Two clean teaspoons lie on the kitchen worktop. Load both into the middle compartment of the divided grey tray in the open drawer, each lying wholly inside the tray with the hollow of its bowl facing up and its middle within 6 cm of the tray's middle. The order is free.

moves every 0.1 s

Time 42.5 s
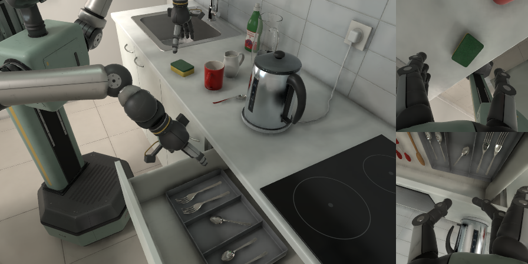C542 R500648388556582508443531576040t500471645i523601631m500528646r477602629e383589382 L484629537500600500469500405126t500576645i523426647m500426647r477426647e422559581

hold
hold
L498499501
R499499501
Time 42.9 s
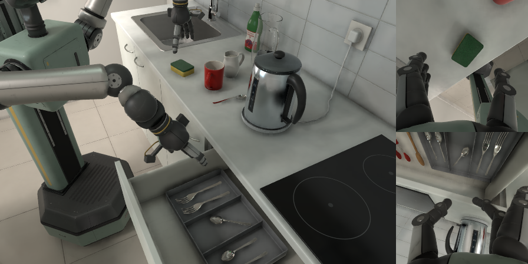C542 R500648388556583508443531576040t500470645i523601631m500528646r477602629e383589382 L484629537500600500469500405126t500576645i523426647m500426647r477426647e422559581

Rt500498501i500501499m500502501
Rt500487503i500494504m500513503
Rt500474504i500486510m500525503
Rt500462501i500478513m500538500
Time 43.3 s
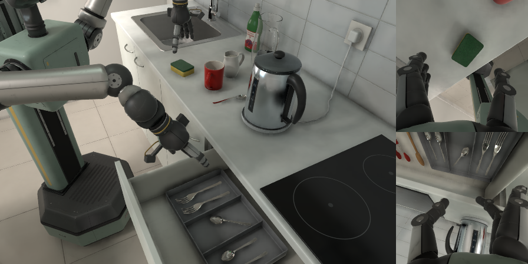C542 R500648388556583508443531576062t500460648i523593637m500540650r477602629e383589382 L484629537500600500469500405126t500576645i523426647m500426647r477426647e422559581

Rt500466497i500485508m500534497
Rt500478496i500493503
Rt500486496i500500499
Ri500503497
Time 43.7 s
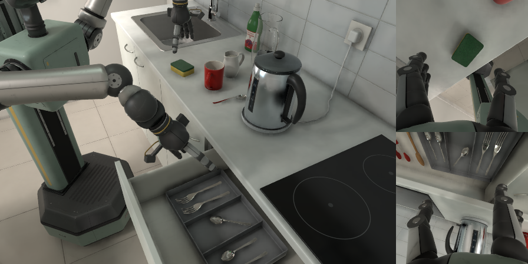C542 R500648388556583508443531576126t500428646i523573649m500573647r477602629e383589382 L484629537500600500469500405126t500576645i523426647m500426647r477426647e422559581

Rt500496499i500504497
R499499501499499499500t500501500i500500498m500499500
R499498506496495499500t500505500i500497498m500495500
R498498511493490499500t500508500i500493498m500492500
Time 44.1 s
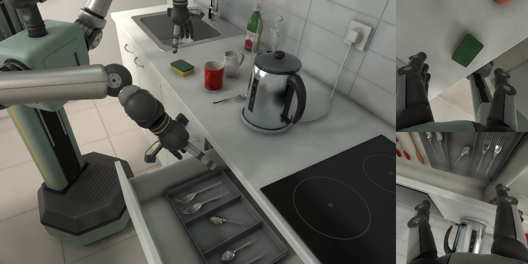C542 R500648389556582508441533573126t500427646i523570649m500572647r477602629e383589382 L484629537500600500469500405126t500576645i523426647m500426647r477426647e422559581

R498497517490486498500t500510500i500492498m500490500
R498496521488482498500t500510499i500492498m500490499
R498495524486480498500t500508500i500492499m500489500e503497505
R497496526485480497500t500507499i500491499m500489499
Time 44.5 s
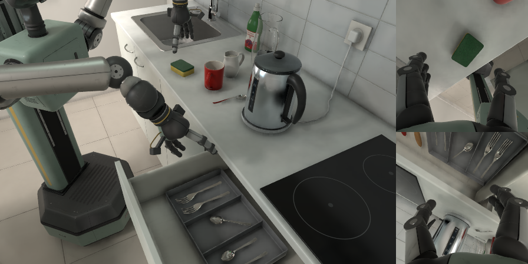C542 R500647397556582507426546549102t500438645i523559647m500558647r477602629e383586384 L484629537500600500469500405126t500576645i523426647m500426647r477426647e422559581

R498496527485480497500t500506500i500490500m500489500
R498495527485480498500t500506499i500489500m500489500
R498495529485480498500t500507499i500489500m500489500
R499496530485480498500t500508500i500489500m500489500
